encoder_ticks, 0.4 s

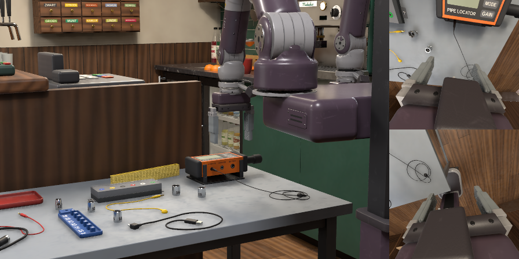R joints -11 16 29 124 0 10 11, 322 -138 178, 0 0 -100, 0 -100 0, 94. L joints -8 41 19 92 0 29 13, 472 129 148, -1 0 -100, 7 -100 0, 94. Torso joints 799. Base. Camera -1064 791 455, 93 -34 -17, -34 -94 -1
1922,2236,2375,3463,2046,2166,2176,94,1953,2510,2263,3095,2046,2381,2193,94,799,0,0,2048

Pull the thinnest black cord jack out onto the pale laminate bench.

1922,2235,2375,3465,2048,2165,2175,94,1956,2672,2226,2922,2044,2413,2222,94,799,0,0,2048
